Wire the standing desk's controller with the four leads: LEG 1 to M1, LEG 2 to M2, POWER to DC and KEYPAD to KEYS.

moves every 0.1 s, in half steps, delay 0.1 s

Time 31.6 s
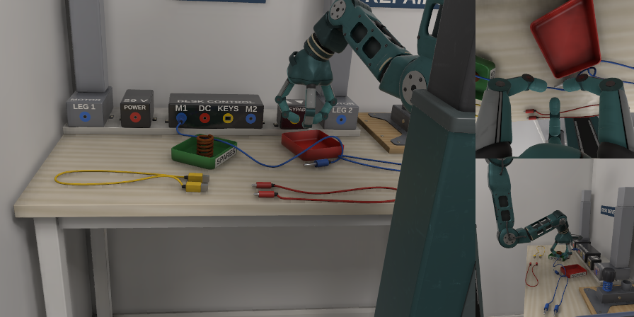C522 R545582497500600499582499443030t500477636i520512637m480512637e580543429

B476501465
R496504505 B488500482
hold
R498502506
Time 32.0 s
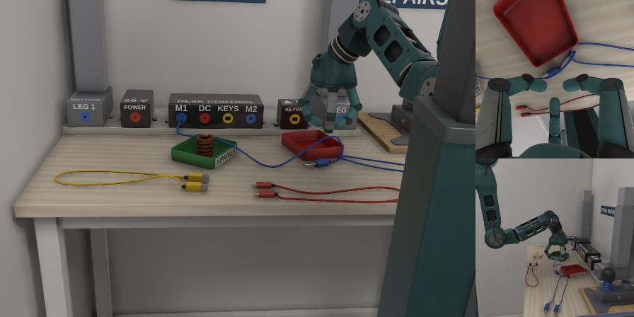C522 R550582493500600499578500438030t500477636i520512637m480512637e581543422

hold
hold
hold
hold
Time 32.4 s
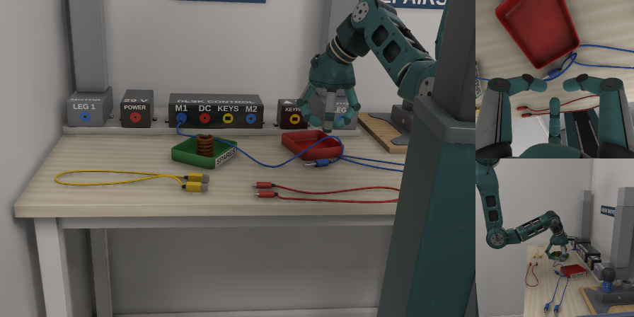C522 R550581493500600499578499438030t500477636i520512637m480512637e581543422

hold
hold
hold
R506506495508498509500i498499500m502499500
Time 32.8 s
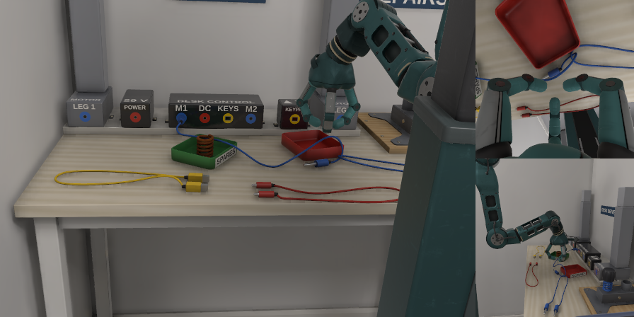C522 R550582493500600499578499438030t500477636i520512637m480512637e581543422

R509516490519498520500t500505500i495497500m505497500
R517526486530496534500t500504500
R519532485538494542500t500504500i495497500m505497500
R518536489533498537500t500503500i496498499m504498499
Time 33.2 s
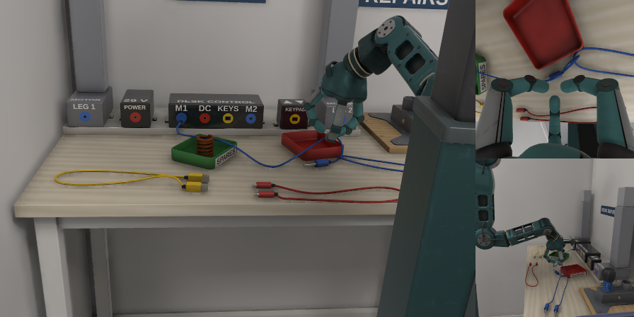C522 R553587491476596518577530444020t500481636i516509637m485509637e583542405

R512538493526500526500t500504500
R504542499514500515500t500501499i497498498m503498498
R501544504t500506496i490494494m510494494
R496538513t500501499i498499499m502499499
